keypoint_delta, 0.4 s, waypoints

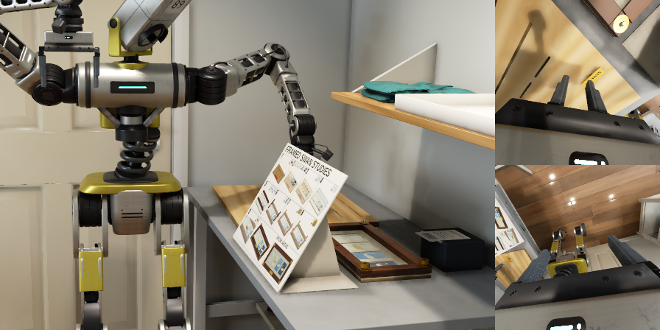R -421 166 1744, 0 100 0, -98 0 -20, 110. L 172 514 2082, 0 100 0, -76 0 -65, 32. Base. Camera 600, 1 20 98, 100 -3 0

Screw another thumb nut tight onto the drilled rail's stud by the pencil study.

R500500500 L501500501 B516501587
